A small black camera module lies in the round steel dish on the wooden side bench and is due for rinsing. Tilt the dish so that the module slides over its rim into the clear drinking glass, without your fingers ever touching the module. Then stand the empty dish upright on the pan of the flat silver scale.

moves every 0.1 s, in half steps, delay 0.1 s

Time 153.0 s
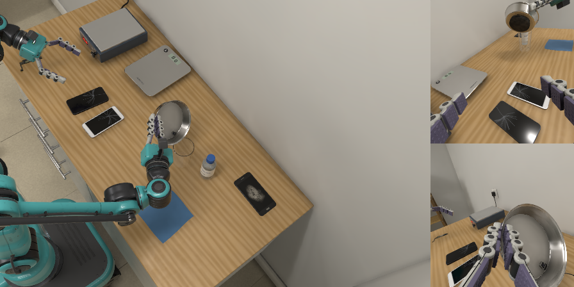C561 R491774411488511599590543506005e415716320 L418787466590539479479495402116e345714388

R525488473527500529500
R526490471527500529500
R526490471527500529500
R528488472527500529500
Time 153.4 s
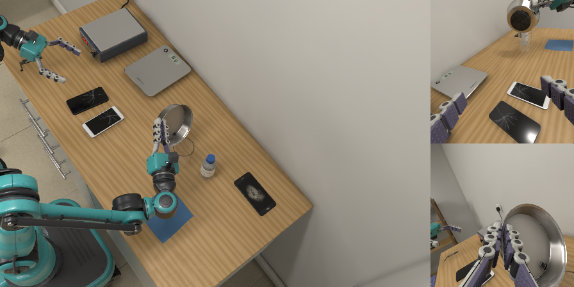C561 R496773406488490599580559515005e426718322 L418787466590539479479495402116e345714388

R527488474526500527500
R526490476524500526500
R524494475524500523500
R524494475523500525500
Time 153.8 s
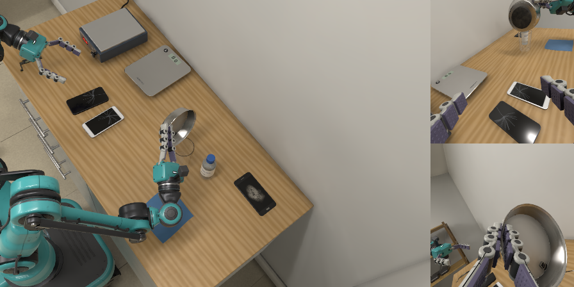C561 R501772402490476597570567524005e435722324 L418787465590539479479495402116e345714388

R524496475523500525500
R524498475523500525500
R523500476524500523500
R522500478524500523500
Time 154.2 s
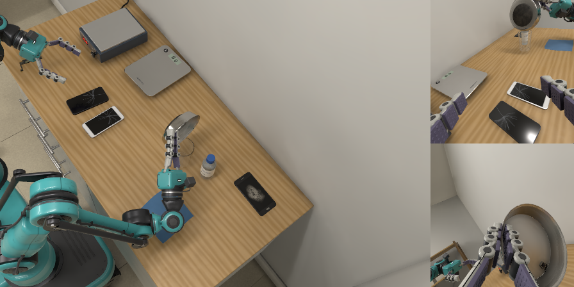C561 R506772397496460592558574535005e444726325 L418787465590539479479495402116e345714388

R520500482520500521500
R515502483516500516500
R509500489
R503498495505500503500
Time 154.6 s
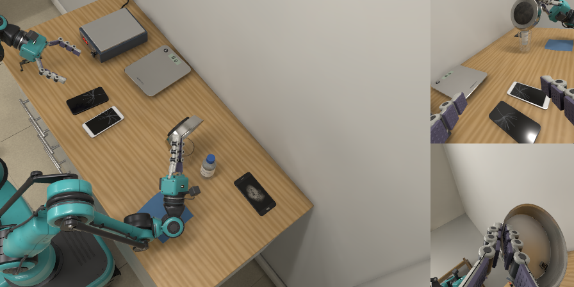C561 R509773394501451587550576542005e450730326 L418787465590539479479495402116e345714388

hold
hold
R506496497504498509500
R516496493506496517500
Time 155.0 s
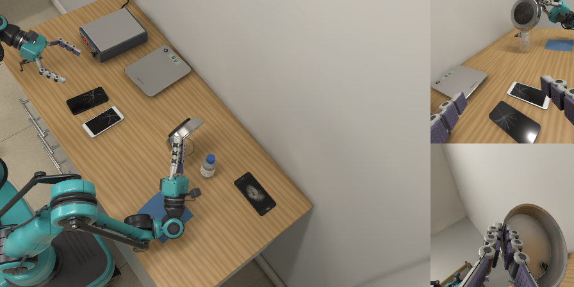C561 R510773394501451587549576543005e450730326 L418787465590539479479495402116e345714388

R522498490508494526500
R526500487510494527500
R528502488511492529500
R528502488511492529500
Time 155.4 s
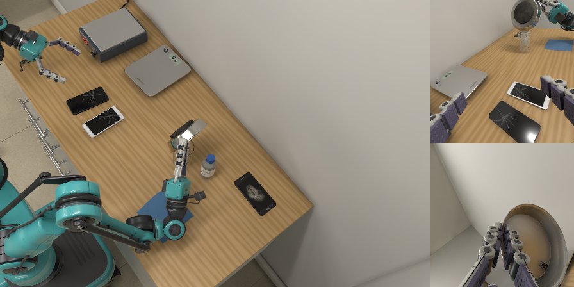C561 R514774392506447585534581548005e453732326 L418787465590539479479495402116e345714388

R524502491510492527500
R518502492507494520500
R510500494505498512500
hold
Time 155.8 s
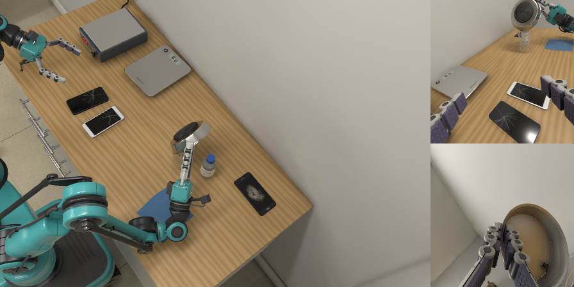C561 R518775391510445583521583552005e456734327 L418787465590539479479495402116e345714388

hold
R498494499
R498494499503498499500
hold
hold
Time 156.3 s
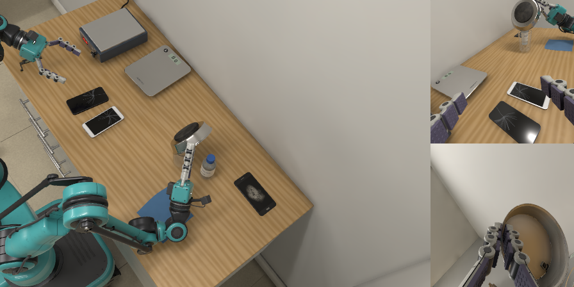C561 R519775390510445583520582553005e456735327 L418787465590539479479495402116e345714388

R493492505498500496500
R486486508492500491500
R480482514487500483500
R477480516483500478500
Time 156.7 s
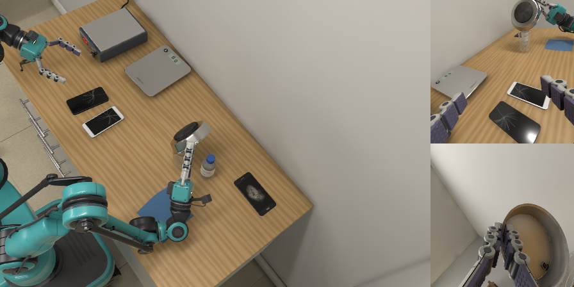C561 R517774392508447584523583550005e453732326 L418787465590539479479495402116e345714388

R471478522478500474500
R466478527473500471500
R462478529471498470500
R462482529470498471500
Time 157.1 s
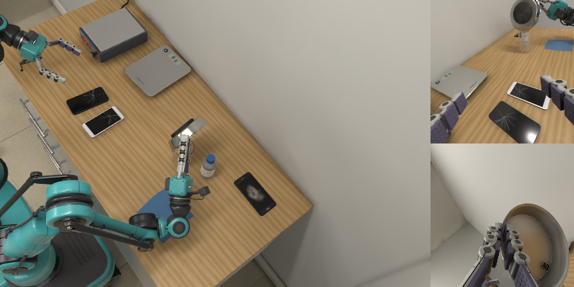C561 R513771396500460592537585537005e443726324 L418787465590539479479495402116e345714388

R462484529470498471500
R461488531470498471500
R461490531469496473500
R461494531468496475500
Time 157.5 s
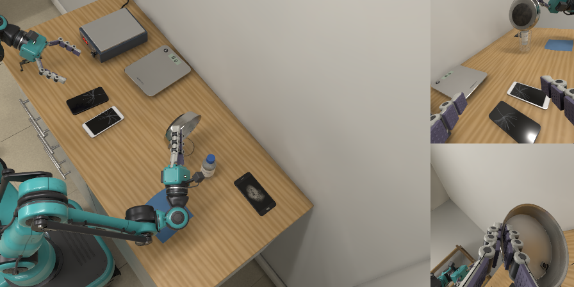C561 R505769402493482598553583519005e431720322 L418787465590539479479495402116e345714388

R464496530466496475500
R464498530465496477500
R467498529464494479500
R469496526463494483500
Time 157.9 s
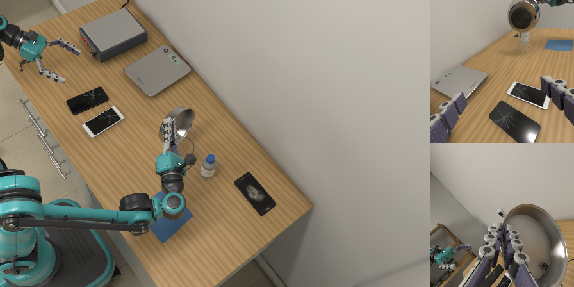C561 R500770408489503599563577504005e418716321 L418787465590539479479495402116e345714388

R473496523461494487500
R476494521460496493500
R480494518460496497500
R485492517461496503500
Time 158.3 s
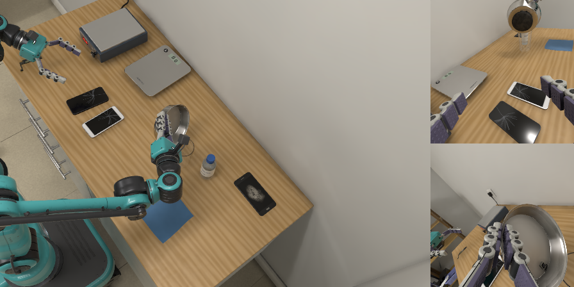C561 R496770412487529595568572487005e410715319 L418787465590539479479495402116e345714388

R490494513461496507500
R494494510462496510500
R496494507463498511500
R499494506468498511500
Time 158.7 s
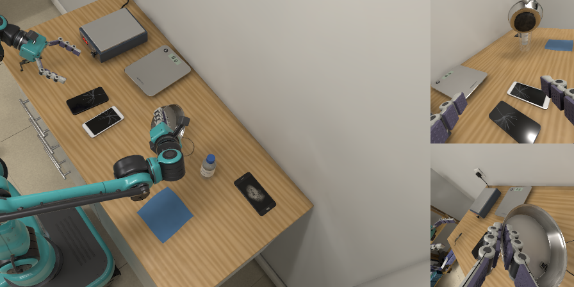C561 R494769415482554582565569469005e410715320 L418787466590539479479495402116e345714388

R500496504474498508500
R499496502480498507500
hold
R498496499495500501500
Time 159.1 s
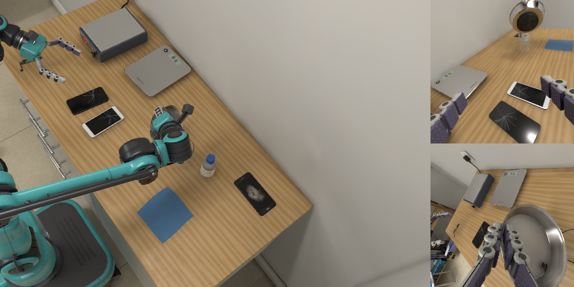C561 R494769416478563574562568461005e413715322 L418787466590539479479495402116e345714388

hold
hold
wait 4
R498496496497500501500
hold
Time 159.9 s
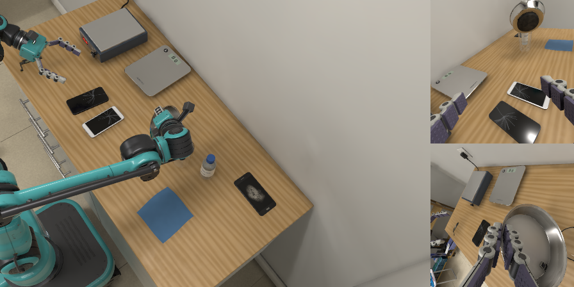C561 R494769416478564573562567459005e413715322 L418787466590539479479495402116e345714388

hold
R499496497
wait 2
R498498496491496499500
R493500496482490499500
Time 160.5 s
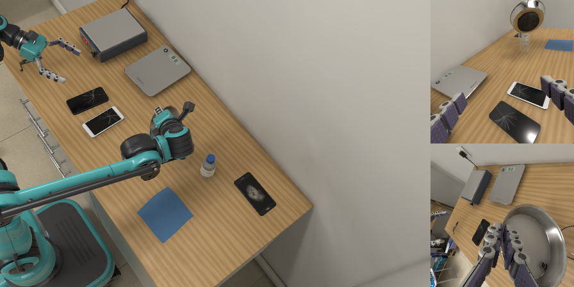C561 R494770416478566572562567458005e413715322 L418787465590539479479495402116e345714388

R489502496474484497500
R489504496469482494500
R485504494465482493500
R486506492463482492500
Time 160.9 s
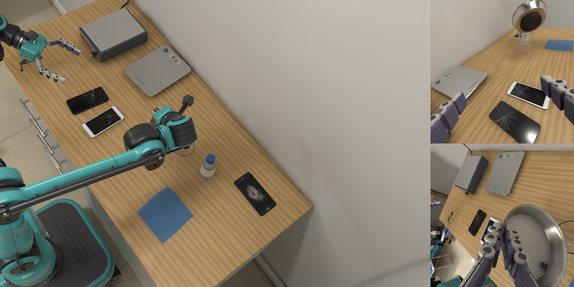C561 R493771415474577559567558454005e417716325 L418787466590539479479495402116e345714388

R485508489464482491500
R486510487465484489500
R487510486468486488500
R489508487472488488500
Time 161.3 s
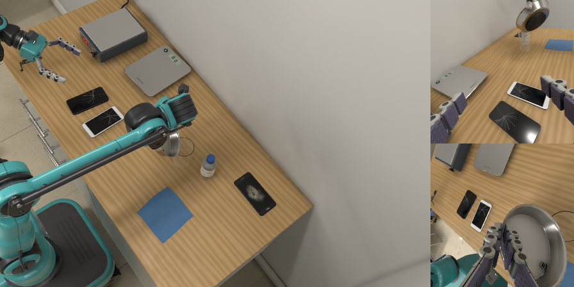C561 R490774414474590534576541450005e419717329 L418787466590539479479495402116e345714388

R493504492
R496500495493496496500
hold
R499496497498500499500
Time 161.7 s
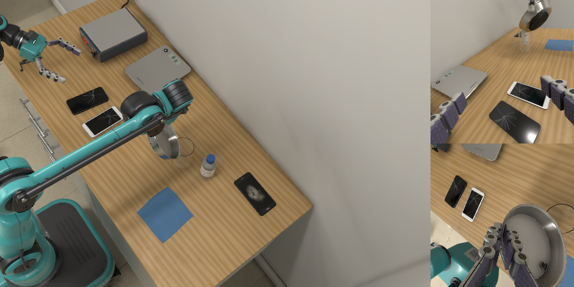C561 R489775413476593527579535450005e419718330 L418787466590539479479495402116e345714388

hold
hold
hold
hold
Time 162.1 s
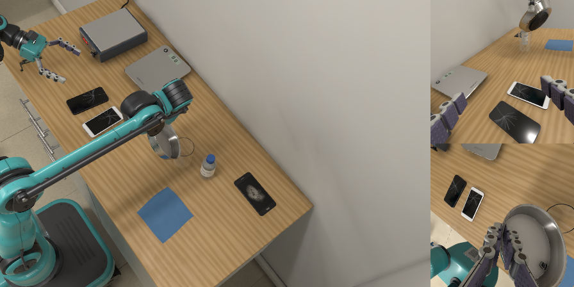C561 R489775413476593526579535450005e420718330 L418787466590539479479495402116e345714388

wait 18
R486496496502496492500 L505502496500494507470
R470498496507490483500 L510508494498488515500
R451504497512484475500 L517516491497480526500
R438510499515480470500 L517522491496474530500
R430522501519478467500 L518528492496472535500
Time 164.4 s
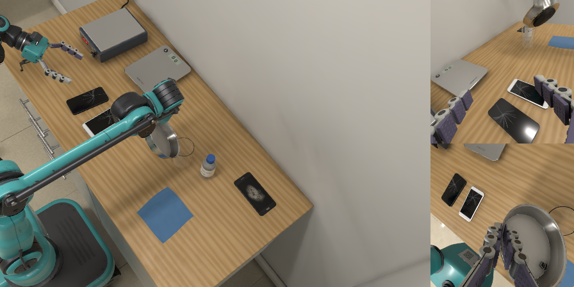C561 R484776413484594530585529457005e410715324 L420790465586548485488491401086e344714381

R426532503520476465500 L516532493496470535500
R424542504518476464500 L516534493496470535500
R424548504518478464500 L513536494496470535500
R424554504518478464500 L513536494495472536500
